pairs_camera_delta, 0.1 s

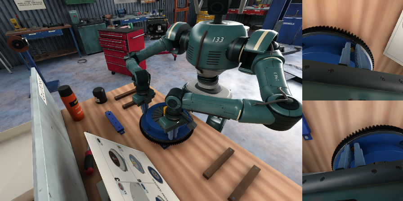R -33 56 762, 6 79 61, 73 -45 51, 10. L 96 159 621, 5 80 59, -87 32 -37, 12. Base. Camera 593, -5 -79 -60

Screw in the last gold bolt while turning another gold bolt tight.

R: position x=-1 y=+1 z=-1 rotation rx=-1.2 ry=-18.0 rz=-13.7 grip=+15 | L: position x=-2 y=+0 z=+0 rotation rx=+1.1 ry=+18.5 rz=+13.4 grip=-12
